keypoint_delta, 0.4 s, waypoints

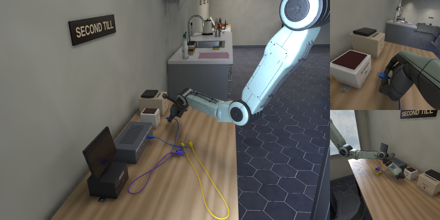R -3 627 1361, -43 89 15, 27 -4 96, 3, tips 22 41 128, 25 72 131, 8 54 75, -13 51 67. Base. Camera 668, -2 38 92, 100 5 0

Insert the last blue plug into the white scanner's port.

R502502504500500504496500496t502513494i501486493m500500499r500501498 B500500500
